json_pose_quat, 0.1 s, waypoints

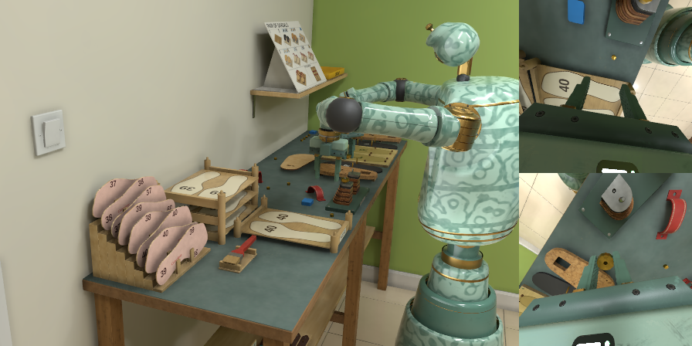R 440 -198 126, -1 0 -100, 56 83 0, 26. L 430 138 144, 0 0 -100, -100 2 0, 52. Base. Camera 41 1692 645, 35 -89 -30, -93 -38 2
{"right": {"position": [0.440, -0.198, 0.126], "rotation": [0.004, -0.294, -0.956, 0.000], "gripper": 0.026}, "left": {"position": [0.430, 0.138, 0.144], "rotation": [0.001, -0.702, 0.713, 0.000], "gripper": 0.052}, "base": [0.000, 0.000, 0.000]}

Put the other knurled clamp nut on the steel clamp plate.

{"right": {"position": [0.428, -0.179, 0.131], "rotation": [0.004, 0.007, -1.000, -0.003], "gripper": 0.001}, "left": {"rotation": [-0.001, -0.702, 0.712, 0.002]}}
